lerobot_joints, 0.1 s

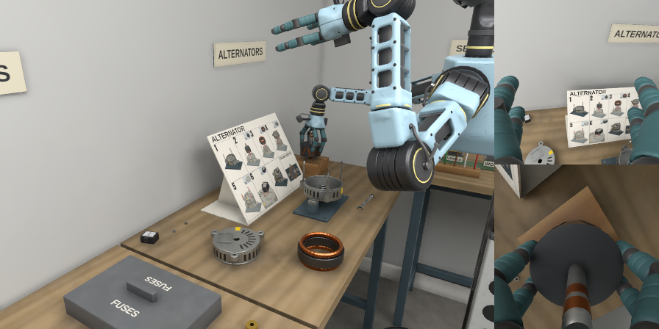R joints 61 33 -58 69 66 -87 64, 594 -216 114, 8 11 -99, 82 -57 0, 72, tips 20 -44 131, 19 44 131, -19 44 131, -19 -44 131. L joints 21 62 46 134 -98 90 -67, 413 356 556, 94 -20 -28, -19 -98 7, 112, tips 19 66 131, 19 -66 131, -19 -66 131, -19 66 131. Torso joints 791. Base. Camera 37 1171 565, 50 -80 -34, -85 -53 0
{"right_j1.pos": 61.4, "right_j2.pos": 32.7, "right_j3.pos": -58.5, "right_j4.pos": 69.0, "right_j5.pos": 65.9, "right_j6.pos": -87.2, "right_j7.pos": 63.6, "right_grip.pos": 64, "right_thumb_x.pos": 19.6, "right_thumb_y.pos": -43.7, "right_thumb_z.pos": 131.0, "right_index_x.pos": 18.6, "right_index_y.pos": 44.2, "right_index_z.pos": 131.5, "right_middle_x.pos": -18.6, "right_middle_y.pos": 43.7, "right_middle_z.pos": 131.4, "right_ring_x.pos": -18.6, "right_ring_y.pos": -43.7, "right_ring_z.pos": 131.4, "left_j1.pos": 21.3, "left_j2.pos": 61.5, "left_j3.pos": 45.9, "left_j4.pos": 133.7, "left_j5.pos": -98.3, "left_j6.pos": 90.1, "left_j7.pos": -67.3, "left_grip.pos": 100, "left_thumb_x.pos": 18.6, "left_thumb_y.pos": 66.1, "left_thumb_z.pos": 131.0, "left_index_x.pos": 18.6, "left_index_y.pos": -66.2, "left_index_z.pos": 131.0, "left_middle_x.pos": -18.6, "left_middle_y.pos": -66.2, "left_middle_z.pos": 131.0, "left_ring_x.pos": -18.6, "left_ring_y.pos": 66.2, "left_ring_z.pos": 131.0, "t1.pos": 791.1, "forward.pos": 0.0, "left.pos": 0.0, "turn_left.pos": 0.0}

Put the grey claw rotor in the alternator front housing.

{"right_j1.pos": 65.4, "right_j2.pos": 33.8, "right_j3.pos": -56.2, "right_j4.pos": 72.4, "right_j5.pos": 67.7, "right_j6.pos": -93.5, "right_j7.pos": 65.3, "right_grip.pos": 51, "right_thumb_x.pos": 18.8, "right_thumb_y.pos": -6.2, "right_thumb_z.pos": 122.2, "right_index_x.pos": 18.6, "right_index_y.pos": -12.1, "right_index_z.pos": 111.3, "right_middle_x.pos": -18.6, "right_middle_y.pos": -11.5, "right_middle_z.pos": 111.3, "right_ring_x.pos": -18.6, "right_ring_y.pos": 12.1, "right_ring_z.pos": 111.3, "left_j1.pos": 21.2, "left_j2.pos": 61.1, "left_j3.pos": 46.4, "left_j4.pos": 134.0, "left_j5.pos": -98.2, "left_j6.pos": 90.5, "left_j7.pos": -67.4, "left_grip.pos": 100, "left_thumb_x.pos": 18.6, "left_thumb_y.pos": 66.1, "left_thumb_z.pos": 131.0, "left_index_x.pos": 18.6, "left_index_y.pos": -66.2, "left_index_z.pos": 131.0, "left_middle_x.pos": -18.6, "left_middle_y.pos": -66.2, "left_middle_z.pos": 131.0, "left_ring_x.pos": -18.6, "left_ring_y.pos": 66.2, "left_ring_z.pos": 131.0, "t1.pos": 792.0, "forward.pos": -0.1, "left.pos": 0.0, "turn_left.pos": 0.0}
